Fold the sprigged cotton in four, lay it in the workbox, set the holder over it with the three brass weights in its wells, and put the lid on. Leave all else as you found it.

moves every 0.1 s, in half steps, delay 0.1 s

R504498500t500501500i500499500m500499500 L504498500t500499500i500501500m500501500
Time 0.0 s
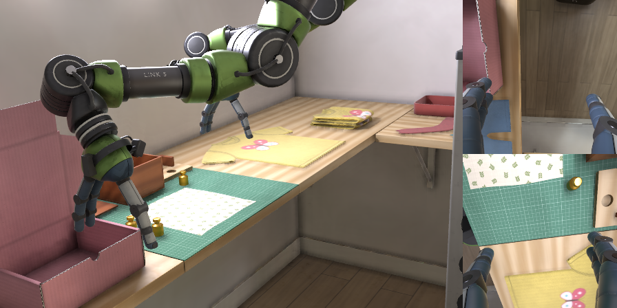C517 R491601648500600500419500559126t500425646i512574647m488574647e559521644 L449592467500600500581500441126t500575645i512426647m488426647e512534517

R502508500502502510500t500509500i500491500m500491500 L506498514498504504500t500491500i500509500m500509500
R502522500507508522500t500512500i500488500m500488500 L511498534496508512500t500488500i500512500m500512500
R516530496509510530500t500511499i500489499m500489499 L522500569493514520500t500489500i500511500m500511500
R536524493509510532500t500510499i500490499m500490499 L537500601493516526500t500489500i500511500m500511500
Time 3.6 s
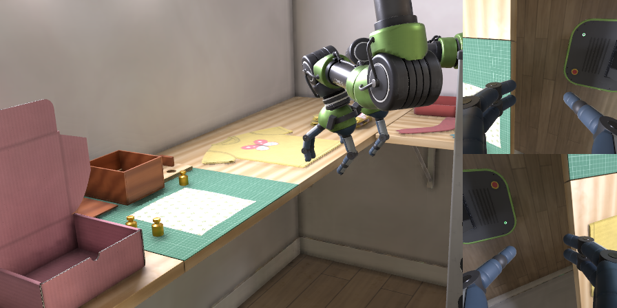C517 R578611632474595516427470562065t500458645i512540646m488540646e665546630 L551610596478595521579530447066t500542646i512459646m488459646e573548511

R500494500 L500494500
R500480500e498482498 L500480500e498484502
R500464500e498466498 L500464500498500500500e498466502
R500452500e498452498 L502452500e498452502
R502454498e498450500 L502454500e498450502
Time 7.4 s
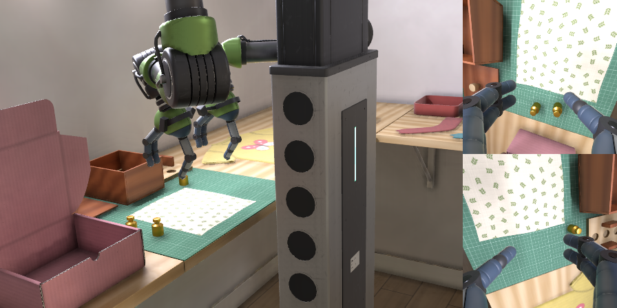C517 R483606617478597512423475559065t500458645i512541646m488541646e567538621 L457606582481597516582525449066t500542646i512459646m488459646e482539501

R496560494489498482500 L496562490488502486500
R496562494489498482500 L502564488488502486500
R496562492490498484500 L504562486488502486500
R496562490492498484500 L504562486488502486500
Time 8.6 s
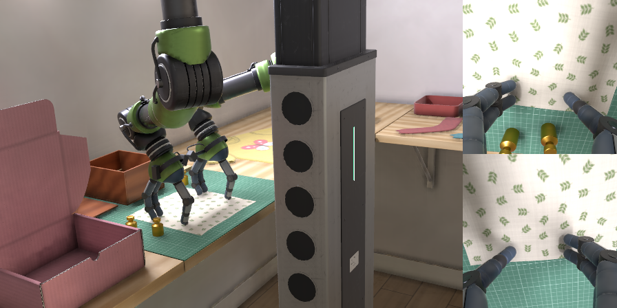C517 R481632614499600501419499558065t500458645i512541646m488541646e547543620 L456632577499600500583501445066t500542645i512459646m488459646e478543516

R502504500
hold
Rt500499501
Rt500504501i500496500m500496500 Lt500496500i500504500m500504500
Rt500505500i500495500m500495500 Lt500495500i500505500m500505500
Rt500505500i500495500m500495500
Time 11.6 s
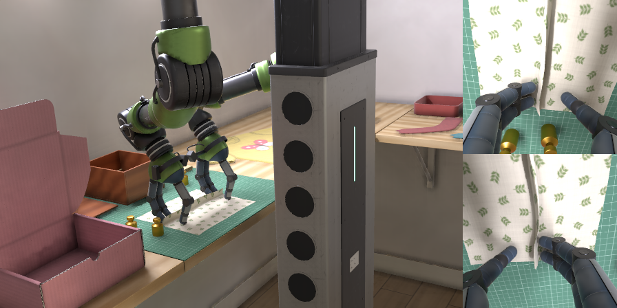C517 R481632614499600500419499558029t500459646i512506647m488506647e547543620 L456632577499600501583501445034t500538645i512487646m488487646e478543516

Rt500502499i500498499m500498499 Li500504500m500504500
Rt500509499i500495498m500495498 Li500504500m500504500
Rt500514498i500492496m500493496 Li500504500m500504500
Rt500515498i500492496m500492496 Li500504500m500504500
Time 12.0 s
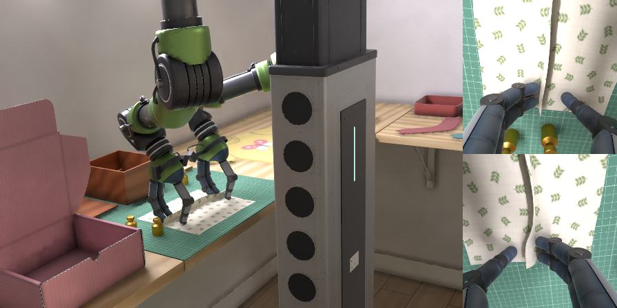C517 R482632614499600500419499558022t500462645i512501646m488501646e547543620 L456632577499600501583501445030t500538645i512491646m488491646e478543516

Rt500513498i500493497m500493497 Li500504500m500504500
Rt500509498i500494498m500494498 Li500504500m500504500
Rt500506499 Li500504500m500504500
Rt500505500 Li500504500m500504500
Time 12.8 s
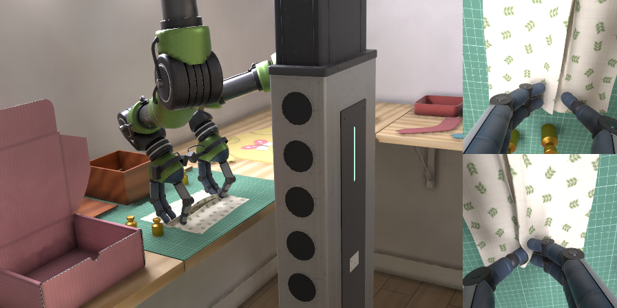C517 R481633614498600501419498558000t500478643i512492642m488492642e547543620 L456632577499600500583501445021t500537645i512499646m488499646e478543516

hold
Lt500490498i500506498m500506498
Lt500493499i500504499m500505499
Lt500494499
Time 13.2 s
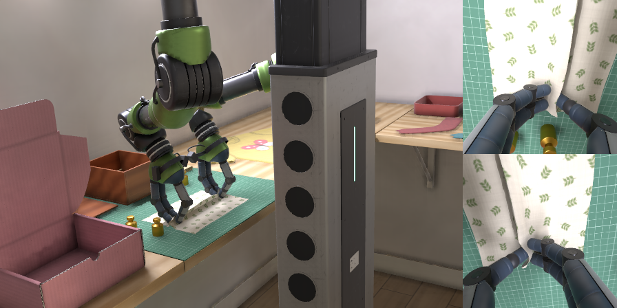C517 R481633614498600501419498558000t500479643i512492643m488493643e547543620 L456632577499600500583501445000t500523643i512507642m488507642e478543516

hold
Lt500495499
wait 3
R500490498498500504500 L502492500506500500500
R500478498496500510500 L504480502510500500500
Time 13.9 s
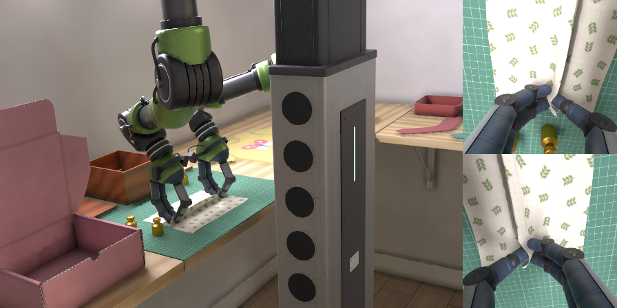C517 R481633614498600501419498558000t500479643i512492643m488493643e548543620 L456632577499600501583502445000t500521643i512507643m488508643e479543516

R500464498498500512500 L504464500512500504500
R496454500504500514500 L502452500512500508500
R486448508508500516500 L490446506510500514500
R474446517510500516500 L476446515510498516500
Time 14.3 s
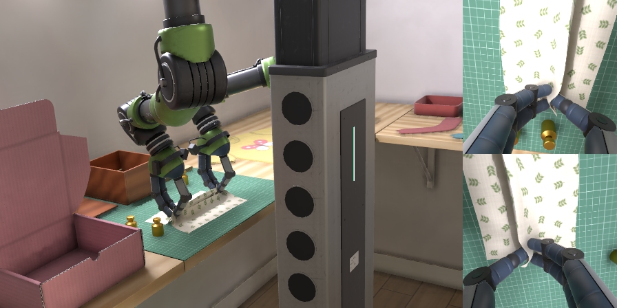C517 R481626614491600501419492558000t500479643i512492643m488493643e554542620 L456626578496600508583508445000t500520643i512507643m488507643e482541510

R463448525512500516500 L463446527511498518500
R455450531512500516500 L453448533510496516500
R449450533512500516500 L449448535511496518500
R449448533510498516500 L449450531511496518500
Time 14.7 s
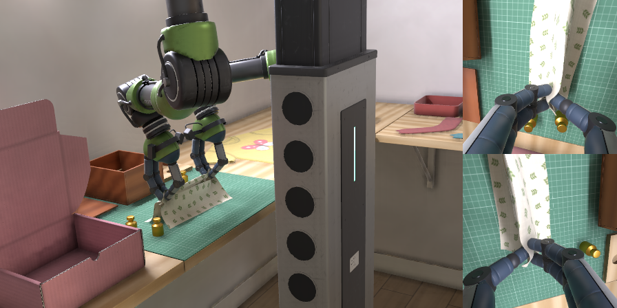C517 R474617619481598508420480557000t500479643i512492643m488493643e554541619 L449616582486598514583519447000t500520643i512507643m488507643e482541510

R453452529510498516500 L455454527510498516500
R461462525508498512500 L463462521508498512500
R476476515506500508500 L476476515
L490488506502500504500
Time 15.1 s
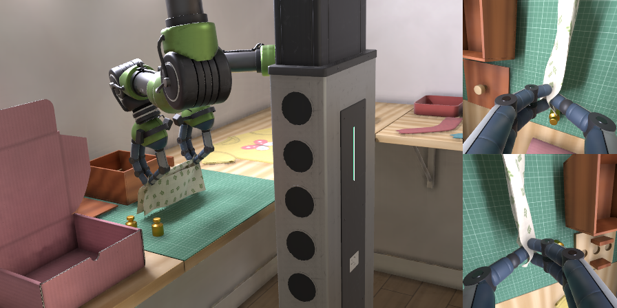C517 R465609624473595513422471555000t500479643i512492643m488493643e552542619 L441609587477596519581529450000t500520643i512507643m488507643e482541511

L498496502
R500500500
hold
hold
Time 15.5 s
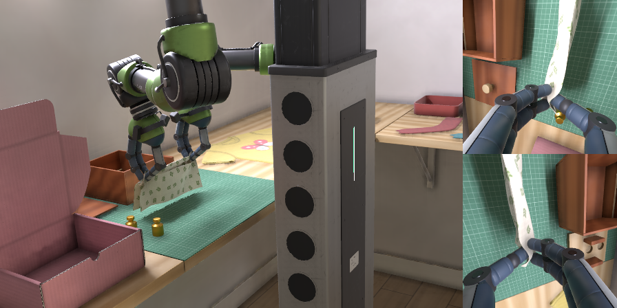C517 R465608624472595514422469555000t500479643i512492643m488493643e552542619 L440608588477595520581530450000t500520643i512507643m488507643e482541511

hold
hold
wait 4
R512514496504500504500 L510512494504500506500
R522530489506500508500 L518526487506500510500
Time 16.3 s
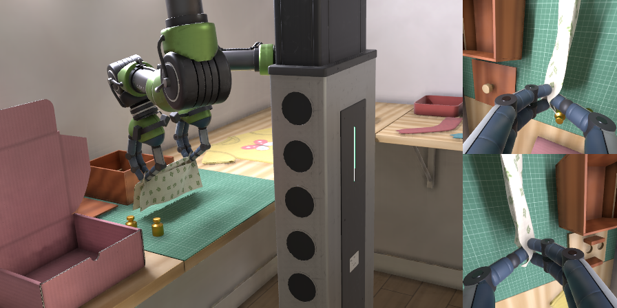C517 R465609624472595514422469555000t500479643i512492643m488493643e552542619 L441608588476595520581531450000t500520643i512507643m488507643e482541510

R531542481508500512500 L531542479508500512500
R539546473508500514500 L541548473508498514500
R545546469508500514500 L549550469508498514500
R551546469508502512500 L551548469508500512500
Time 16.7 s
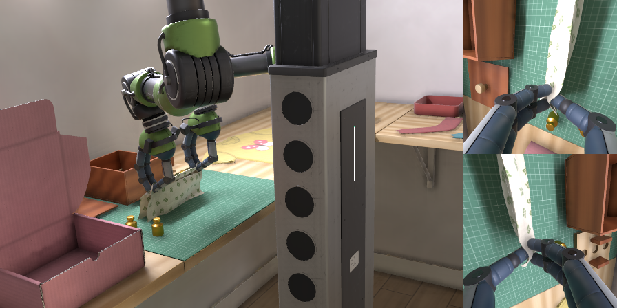C517 R471617620465592519425460553000t500479643i512492643m488493643e561540621 L447616584468592524578540452000t500520643i512507643m488507643e483539501

R553544466506502512500t500503499 L553546468508500510500
R551540469506500512500 L551542469508500510500
R545534471504500510500 L545538469506500508500
R539528475504500508500 L537534471506500506500
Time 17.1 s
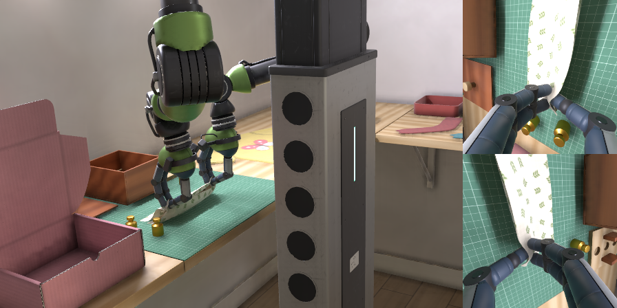C517 R479624615459588524428453552000t500479643i512492643m488493643e568537629 L456624578462588528576547454000t500520643i512507643m488507643e479536492

R535526477504500506500 L535530473506500506500
R535526479504500506500 L533528473504500506500
R533526479504500506500 L533524475504500506500
R529524479502500506500 L529520481504500504500
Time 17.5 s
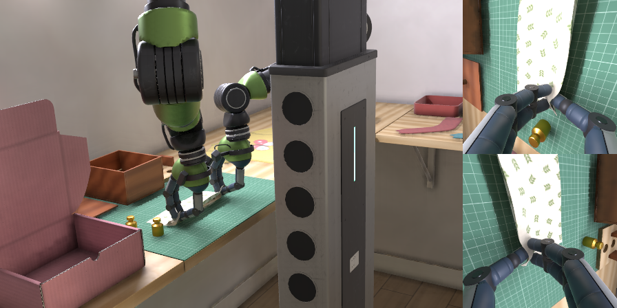C517 R485629611456586526431449550000t500479643i512492643m488493643e569535636 L462629574458586530574551456000t500520643i512507643m488507643e472534488

R522518485 L520514487
hold
R504502498 L504502498500500500500
Lt500497500
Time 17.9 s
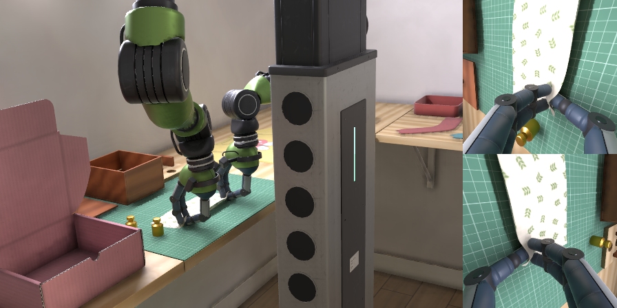C517 R488631609454585527432447550000t500480642i512493643m488493643e568535640 L464631573457585531573553457000t500519642i512507643m488507643e468534487

hold
L500502500i500503499
Li500503499
Rt500502501i500504501m500504501 Lt500498500i500497500m500497500
Rt500503502i500515503m500515503 Lt500498501i500486502m500486502
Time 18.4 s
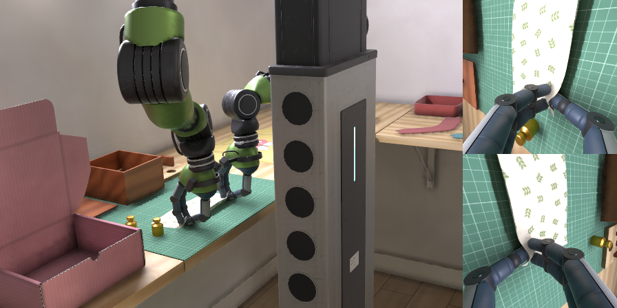C517 R488631609454585527431447550000t500480643i512493643m488494643e569535640 L464631572457585531573553457000t500518643i512506643m488506644e468534487

Rt500502503i500522504m500519503 Lt500499503i500481503m500481503
Ri500519503m500519503 Li500482503m500482503
Rt500500502
Lt500502502
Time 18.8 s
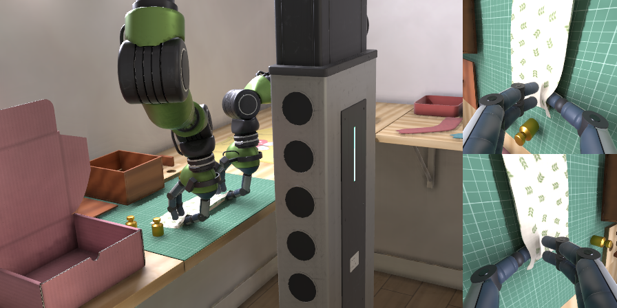C517 R488630609454585527431447550013t500484645i512514647m488514647e569535640 L464631572457585531573553457011t500515645i512487646m488487647e468534487

Rm500502500 Lt500503502
Rt500498501 Li500499500m500499500
Lt500504502
R500502500t500497501 L500502500t500505502
R512500492 L510500492
R528498483 L522498483t500506501
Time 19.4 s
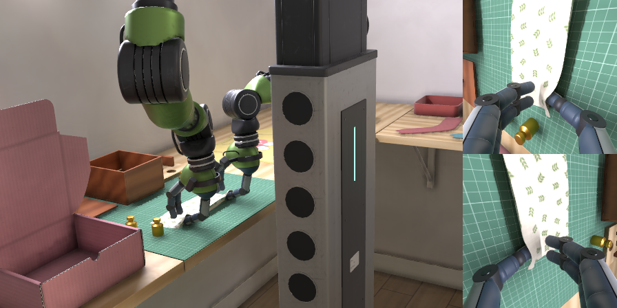C517 R489630609454585527431447550014t500485645i512516647m488516647e569535641 L465630572457585531573553457013t500515646i512484647m488484647e467534487

R537486479500504498500t500496501 L531494475
R535472481498512494500 L533486471t500506501
R524448491494524486500t500499500 L525466465496500494500
R510432500489538480500t500501500 L515446458490500486500t500499500
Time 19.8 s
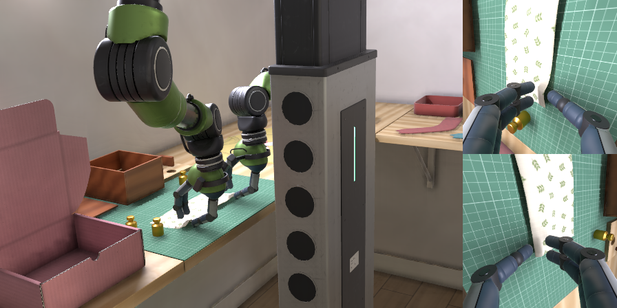C517 R495626606459587528433450555017t500481646i512516647m488516647e568533647 L470628567458585531573552456019t500521646i512484647m488484647e458532485

R492434498485548480500t500502499 L511432452485498480500t500497499
R480448493482558485500 L516430446483498478500
R472466485480562491500 L538442435483496478500
R465480483480566497500 L562456424481496477500
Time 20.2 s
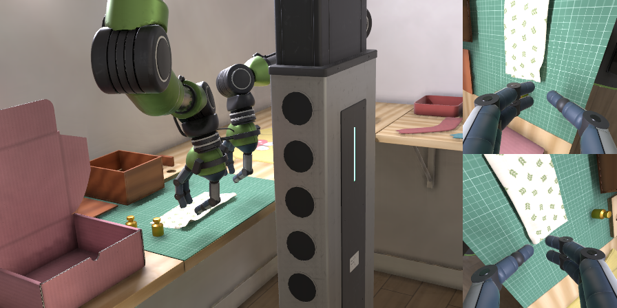C517 R493616605478593529451464579016t500483645i512516647m488516647e571534639 L474616558469592522580538453016t500518646i512484647m488484647e460526475

R461490481480566499500 L578472422481498477500t500499500
R459494479478566499500 L582480428481498477500
R457496477478566499500 L572486440483498480500
R457498477478566501500 L555490456488498484500
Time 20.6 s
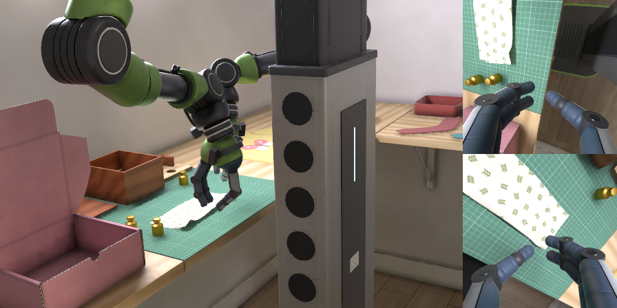C517 R486615601490597523487475596015t500483645i512516647m488516647e568536633 L487612545481597512584523451016t500517646i512484647m488484647e439523479

R459498477478566501500 L533496475492498490500
R461498477478566501500 L518498487
R459498475478566499500 L508500496
R459498475478564499500
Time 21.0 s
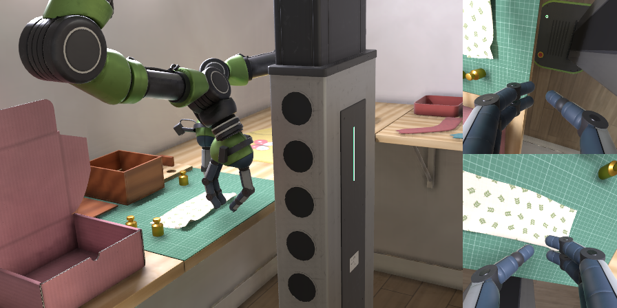C517 R479615597498599513527488596015t500483645i512516647m488516647e565538630 L491612541485598508586517451016t500517646i512484647m488484647e434523483

R461498479480556501500
R468498485484546500500
R480500493490528500500
R492500496496514500500
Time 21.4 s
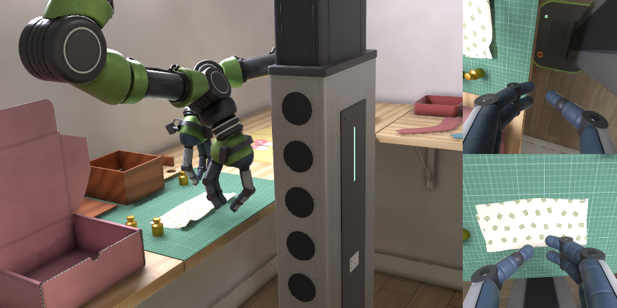C517 R473615593501600502554497584015t500483645i512516647m488516647e562539628 L491612541485599508586517451016t500517646i512484647m488484647e434523483

R500500500
hold
hold
R504516498500498502500t500496500i500504500m500504500
R508532494500496502500t500487500i500513500m500513500
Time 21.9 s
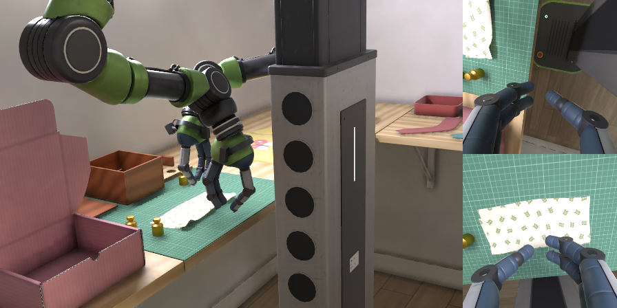C517 R473615593501600502555498583016t500483645i512516647m488516647e562539628 L491612541485599508586517451016t500517646i512484647m488484647e434523483

R512546490500494500500t500480500i500520500m500520500
R514548488498492500500t500481500i500519500m500519500
R514546488
R512544492500496502500
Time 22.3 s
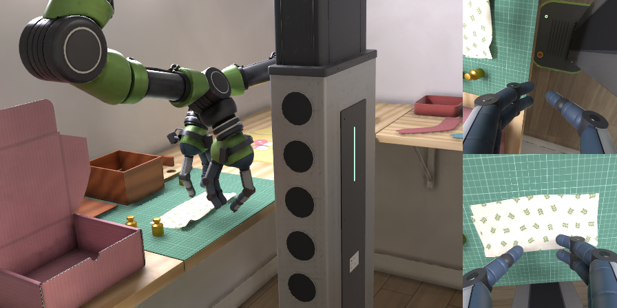C517 R474623591501600502552498585055t500463645i512535647m488535647e561539629 L491612541485599508586517451016t500517646i512484647m488484647e434523483

R508538496500498500500
R504534500500498500500
R502532500
R502530500
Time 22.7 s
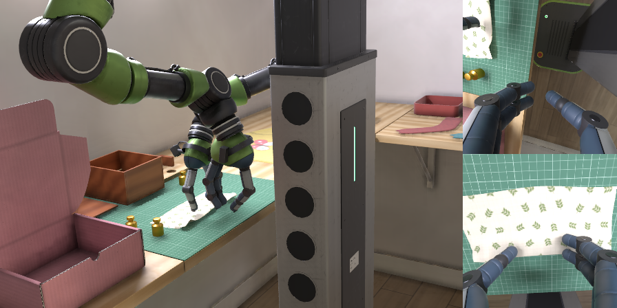C517 R475629590501600502551498586062t500460645i512539647m488539647e559540629 L491612541485599508586517451016t500517646i512484647m488484647e434523483

R500520500
hold
hold
hold
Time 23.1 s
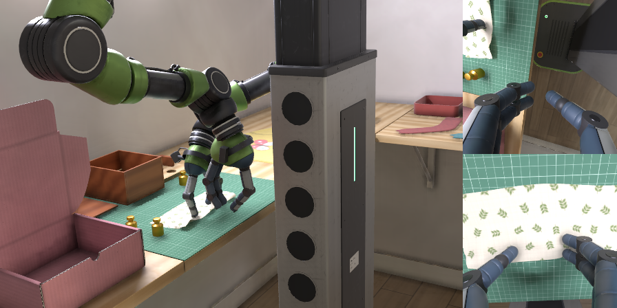C517 R475632590501600501551499586061t500461645i512539647m488539647e558540629 L491612541485599508586517451016t500517646i512484647m488484647e434523483

hold
Rt500505501i500495500m500495500
hold
Ri500495500m500495500
R504506502t500505500i500495500m500495500
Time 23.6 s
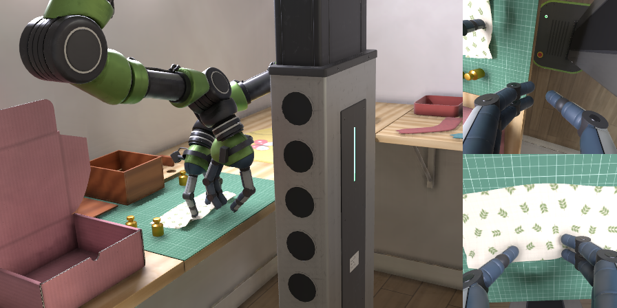C517 R475632590500600501551499586056t500462646i512536647m488536647e558540629 L491612541485599508586517451016t500517646i512484647m488484647e434523483

Rt500505500i500495500m500495500
Rt500505500i500494500m500495500
Rt500501500i500494500m500495500
Ri500494500m500495500
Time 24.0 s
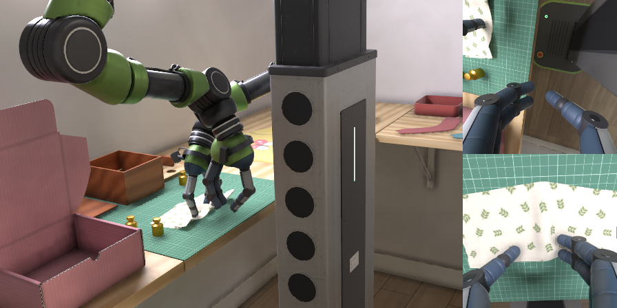C517 R475632590500600501551499586050t500464646i512530647m488531647e558540629 L491612541485599508586517451016t500517646i512484647m488484647e434523483

Ri500494500m500495500
Ri500494500m500495500
Rt500501500i500494500m500495500
Ri500494500m500495500
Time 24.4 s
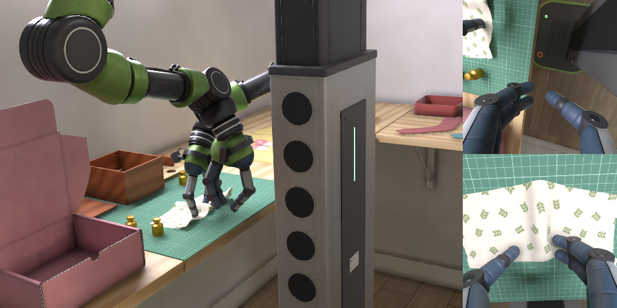C517 R475632590500600501551499586045t500463646i512524647m488527647e558540629 L491612541485599508586517451016t500517646i512484647m488484647e434523483

Ri500494500m500495500
Rt500501500i500494500m500495500
Ri500494500m500495500
Ri500494499m500495500
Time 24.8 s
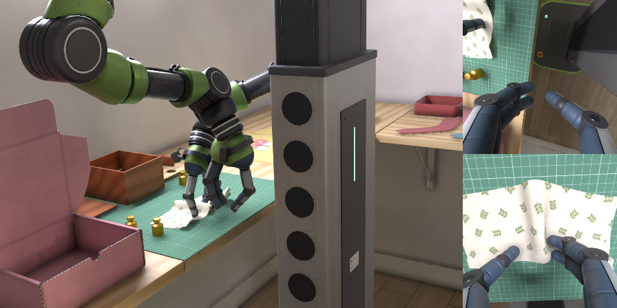C517 R475632590500600501551499586040t500463645i512518647m488521647e558540629 L491612541485599508586517451016t500517646i512484647m488484647e434523483

Rt500501500i500494499m500495500
Ri500494500m500495500
Ri500495500m500495500
Ri500495500m500495500
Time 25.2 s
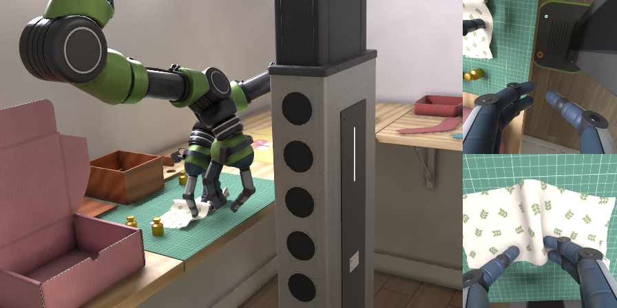C517 R475632590500600501551499586034t500463645i512512647m488517647e558540629 L491612541485599508586517451016t500517646i512484647m488484647e434523483

Ri500494500m500495500
Ri500495500m500495500
Ri500494500m500495500
Ri500494500m500495500
